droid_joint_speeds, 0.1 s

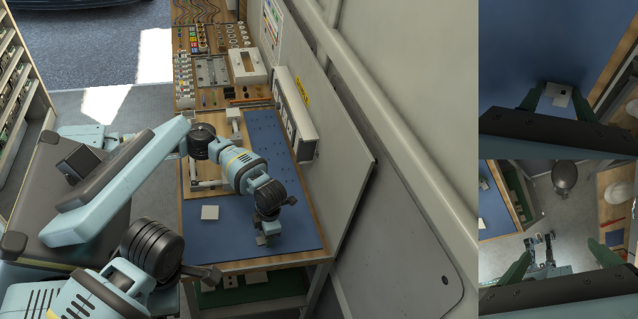R joints 28 130 48 114 -37 102 -130, 331 -278 339, 0 0 -100, 0 -100 0, 110. L joints 122 11 -87 72 87 -92 68, 590 35 24, 0 0 -100, 13 -99 0, 57. Torso joints 301. Base. Camera 417 -559 1009, 10 69 -72, 99 -13 1

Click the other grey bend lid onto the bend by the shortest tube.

[0.00, 0.00, 0.00, 0.00, 0.00, 0.00, 0.00, 0.00, 0.00, 0.00, 0.00, -0.01, 0.00, -0.01, 0.08, 0.66, 0.000, 0.000, 0.000, 0.00]
